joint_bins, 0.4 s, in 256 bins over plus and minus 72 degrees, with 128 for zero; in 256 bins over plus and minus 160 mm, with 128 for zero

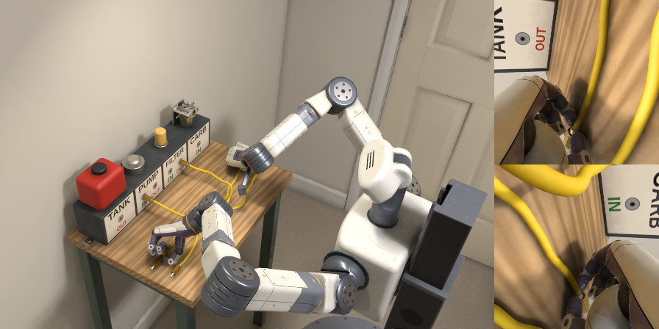R joints 127 13 -114 103 79 -95 62, 538 -99 0, 2 -65 -76, 100 8 -5, 1, tips 18 35 105, 19 59 106, 6 44 73, -10 40 65, -21 39 59. L joints -33 131 39 122 68 -84 52, 505 363 0, -6 65 -76, -100 -6 3, 2, tips 18 -35 105, 19 -59 106, 6 -44 73, -10 -41 65, -21 -39 59. Torso joints 411. Camera -158 1052 1173, 39 -65 -65, -83 -55 5

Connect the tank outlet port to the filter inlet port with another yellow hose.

128 128 128 128 128 128 128 18 128 127 130 127 130 130 128 128 129 128 128 129 128 128 128 127 128 128 128 128 128 128 18 128 128 129 127 126 130 128 128 129 128 128 128 128 128 128 128
